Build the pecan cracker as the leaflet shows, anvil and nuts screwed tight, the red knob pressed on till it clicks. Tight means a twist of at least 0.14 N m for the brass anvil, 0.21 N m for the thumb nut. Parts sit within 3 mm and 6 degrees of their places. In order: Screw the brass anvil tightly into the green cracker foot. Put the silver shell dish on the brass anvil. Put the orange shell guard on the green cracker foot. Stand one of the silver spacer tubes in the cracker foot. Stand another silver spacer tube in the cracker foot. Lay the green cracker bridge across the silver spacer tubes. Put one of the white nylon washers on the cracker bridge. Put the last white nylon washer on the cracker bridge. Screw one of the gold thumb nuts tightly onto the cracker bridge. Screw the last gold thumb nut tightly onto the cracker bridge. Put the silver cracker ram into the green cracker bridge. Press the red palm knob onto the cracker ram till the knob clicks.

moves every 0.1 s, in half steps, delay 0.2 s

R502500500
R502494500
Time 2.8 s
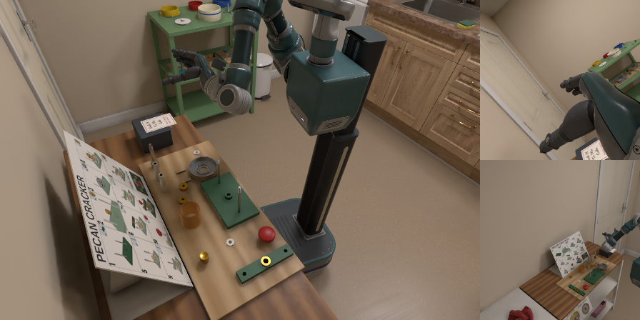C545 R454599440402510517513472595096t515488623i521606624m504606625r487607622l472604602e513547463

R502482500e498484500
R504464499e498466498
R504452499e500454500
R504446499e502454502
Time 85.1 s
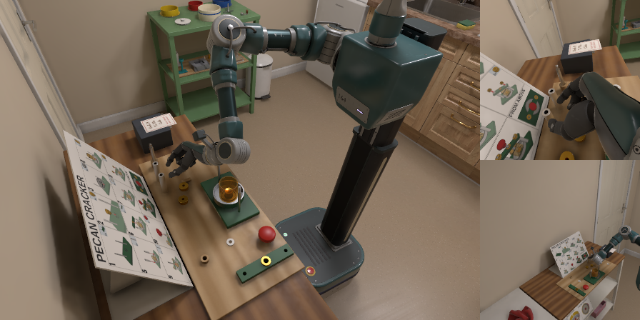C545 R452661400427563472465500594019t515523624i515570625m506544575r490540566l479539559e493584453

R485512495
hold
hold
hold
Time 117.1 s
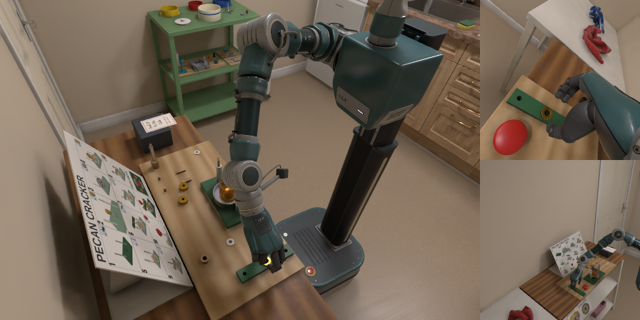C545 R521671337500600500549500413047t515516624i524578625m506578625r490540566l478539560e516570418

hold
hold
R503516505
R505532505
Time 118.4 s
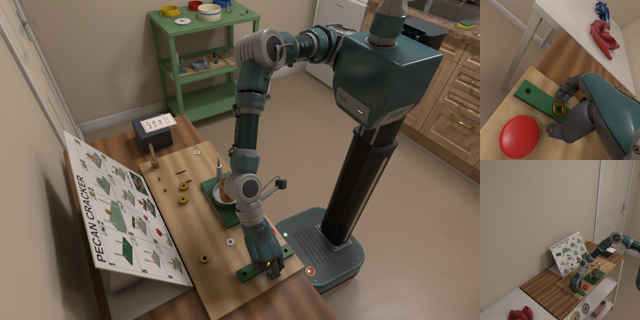C545 R521680337499600500550500413047t515515624i524578625m506578625r490540566l478539560e515577417

Rt500505500i500495500m500495500
Rt500505500m500495500
Rt500505500i500496500m500495500
Rt500506500i500501500m500501500
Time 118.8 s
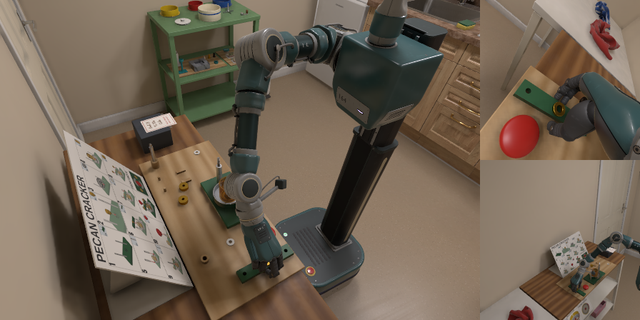C545 R521680338499600500550500413038t515519625i524572625m506572625r490540566l478539560e515577417

Rt500506500i500501500m500501500
Rt500506500
Rt500507499
Rt500508499
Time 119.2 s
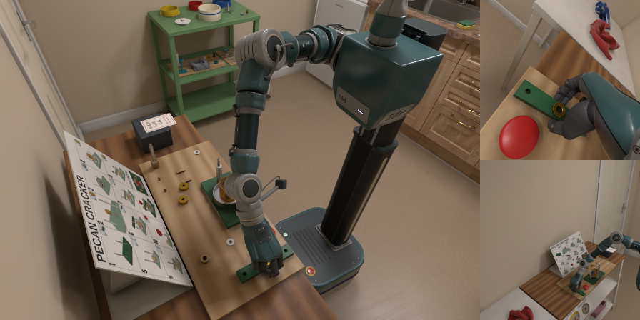C545 R521680337499600500550501413034t515522625i524571625m506571626r490540566l478539560e515576417

Rt500508499
Rt500504499i500498500m500497499
Rt501509497i499496499m500495498r500500498l500501498
Rt501514496i499493498m500492497r500500497l501500497
Rt501515496l501501497
Rr500500497l501501497
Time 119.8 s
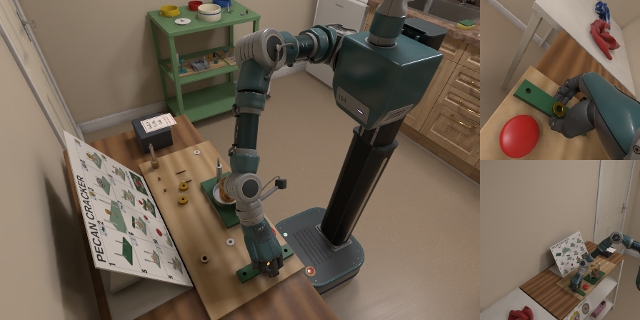C545 R521680337499600500550501413028t515527624i523570625m506570625r490540565l479539558e515576417

R502498500r500500497
R502494500l500500498
R502488500r500500497l500500498
R502470500
R502446500r500500497l500501498
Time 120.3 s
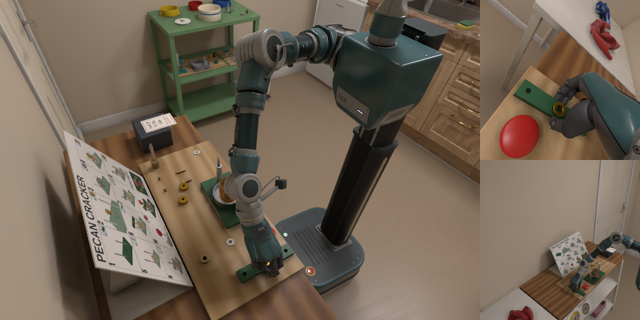C545 R521680338499600500550501413028t515527624i523570625m506570625r490540561l479540555e515576417

R500422502498504500500
R497402508496510499500
R495398517496518499500r499501498l500501498
R498408532496524499500e505422550
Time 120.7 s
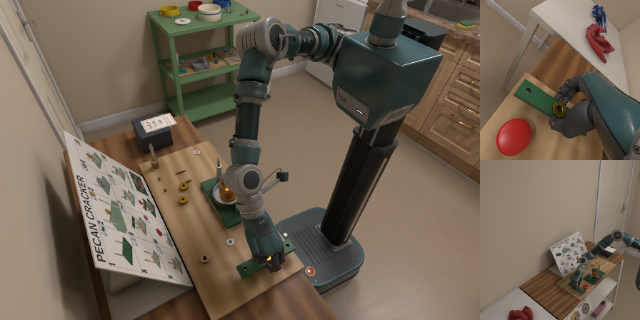C545 R521671337500600500549500413028t515528624i523570625m506570625r491540558l479541553e516569418

R500430543496530499500
R497448548498534500500r500502499
R495464548500536498500
R492474545500536498500
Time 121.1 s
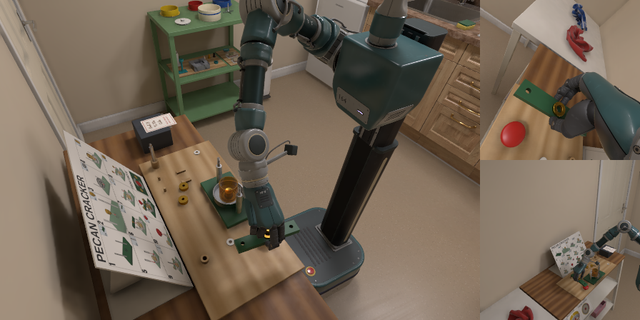C545 R520653343499600497534497406028t515528624i523570625m506570625r490541556l478542551e518552428

R489478541500536498500
R487480538500536500500
R485480538500536500500
R485480536500536500500
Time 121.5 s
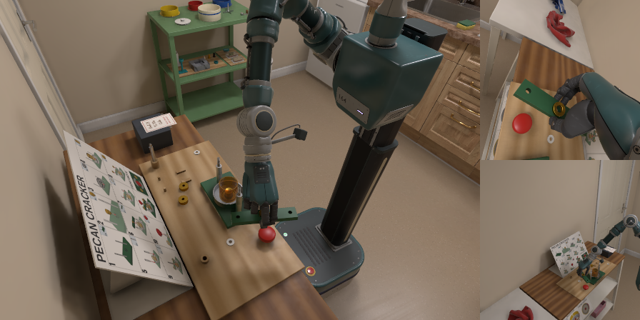C545 R518647352500600497508497400028t515528624i523570625m506570625r490543556l478542551e521542436

R481480535500536500500
R481480535500536500500e519474516
R479480537500536500500
R479482537502536500500
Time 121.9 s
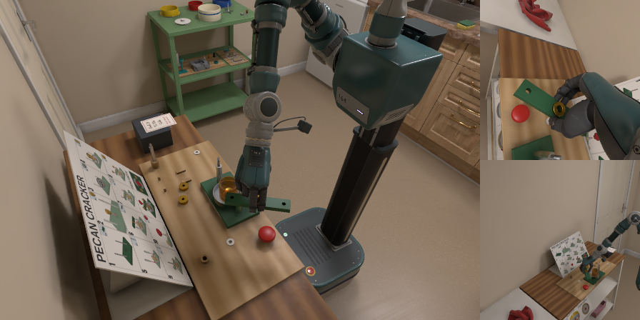C545 R514643360499600496482496402028t515528624i523570625m506570625r490543556l478542551e526535440

R479484537502536500500e518482513
R481488539502536498500e507488519
R480490543503536496500e504488521
R478488545504536499500e507488519
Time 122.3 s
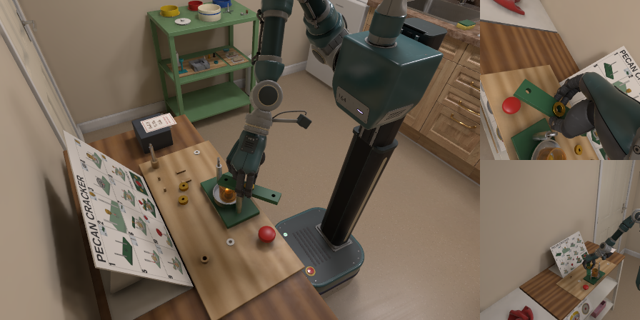C545 R509640368498600497457497410028t515528624i523570625m506570625r490543556l478542551e529530444

R480486545504536501500e500492524
R480488545502536500500e493496529
R477488547500536498500e486500534
R473490548500536498500e479506539
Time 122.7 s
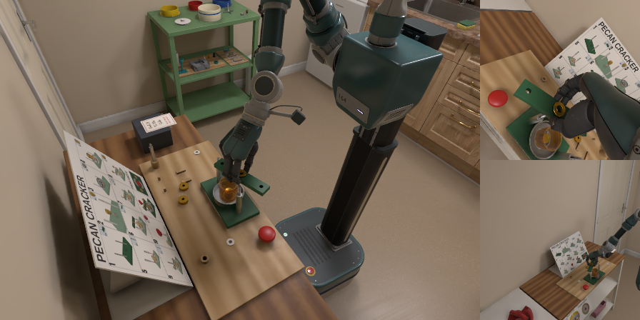C545 R504638377499600500434499425028t515528624i523570625m506570625r490543556l478542551e529528450

R476498544502534500500e472512533
R479508537502526500500e464522528
R487524524502518500500e456534518
R496540511e448548509
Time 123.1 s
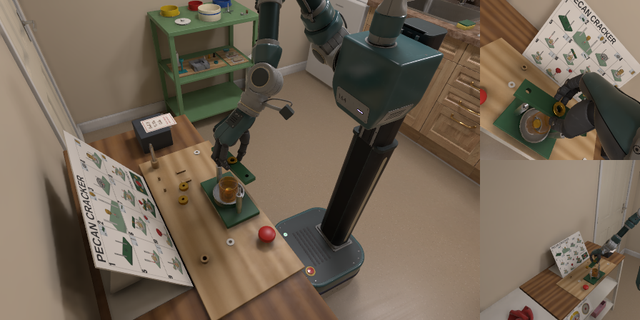C545 R498637387500600500417500444028t515528624i523570625m506570625r490543556l478542551e524529459

R502540502e455544500
R502520498
hold
hold
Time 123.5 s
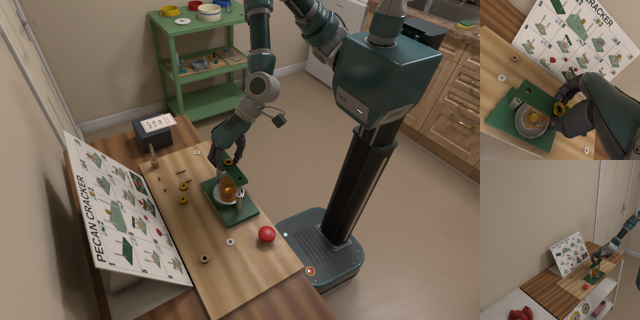C545 R496644391500600501413501451028t515528624i523570625m506570625r490543556l478542551e515537461

hold
hold
hold
R502498498
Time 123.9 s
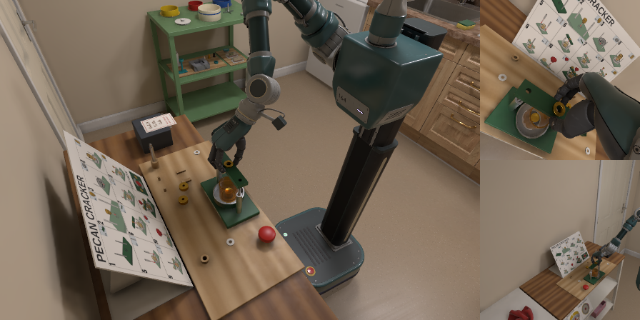C545 R496645390500600501413500450028t515528624i523570625m506570625r490543556l478542551e514537461

hold
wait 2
R502502498500502498500e492510501
R503506496e483518503
R502510498502500498500e481522505
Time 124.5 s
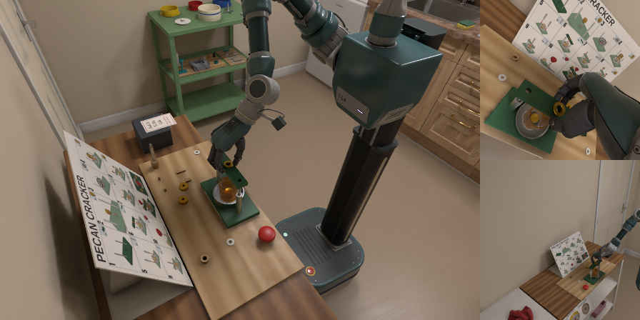C545 R496645390500600501413500450028t515528624i523570625m506570625r490543556l478542551e514537461

R502512498e479524504
R502510498500500500500e479524506
R502512500e479526506
R504526501e471540505
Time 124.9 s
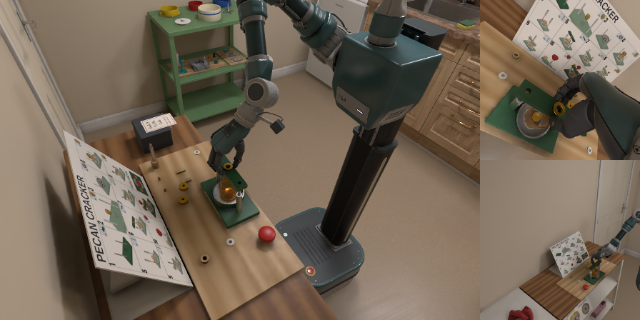C545 R496647390501600502413502451028t515528624i523570625m506570625r490543556l478542551e510541462

R504540499e463554503
R502536498e467552504
R502524498e477538504
R502508500
